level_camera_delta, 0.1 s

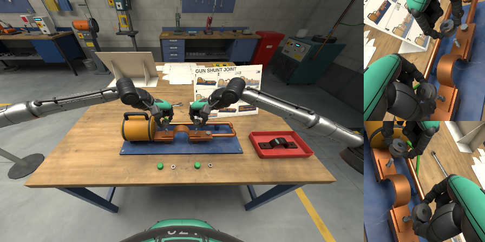R 68 381 377, 0 100 -1, -70 1 71, 16, tips 15 25 124, 16 68 125, 6 45 63, -10 42 56, -22 41 51. L -72 380 374, 1 100 0, -70 0 -71, 16, tips 15 -25 124, 15 -68 125, 7 -45 63, -10 -42 56, -22 -42 51. Base. Head 0 42. Camera 521, 0 70 71, 100 0 0

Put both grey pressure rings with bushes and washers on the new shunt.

R500501500500500500485t501512497i501488497m500500500r500500500l501499501 L500501500500500500485t501487497i501512497m500500500r500499499l501500500 B500500500
